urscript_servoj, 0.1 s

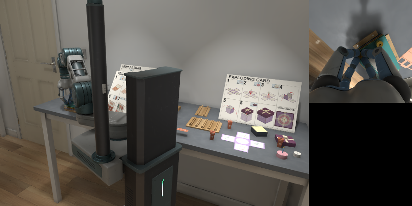R joints -24 38 50 61 -1 69 137, 700 -57 53, 0 0 -100, -87 -49 0, 12, tips 0 -15 157, 15 0 157, 0 16 158, -16 0 157. Torso joints 583. Base. Camera -690 555 557, 65 -68 -33, -72 -70 3
servoj([-0.4145, 0.6666, 0.8760, 1.0677, -0.0089, 1.2004, 2.3907])
rq_move(235)
set_thumb([0.000, -0.015, 0.157])
set_index([0.015, 0.000, 0.157])
set_middle([0.000, 0.016, 0.158])
set_ring([-0.016, 0.000, 0.157])
set_torso([0.583])
set_base([0.000, 0.000, 0.0000])

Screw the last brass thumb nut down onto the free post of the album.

servoj([-0.4533, 0.7144, 0.8947, 1.0343, -0.0091, 1.2132, 2.8833])
rq_move(239)
set_index([0.014, 0.000, 0.157])
set_middle([0.000, 0.015, 0.157])
set_ring([-0.016, 0.000, 0.156])
set_base([0.000, 0.000, -0.0001])
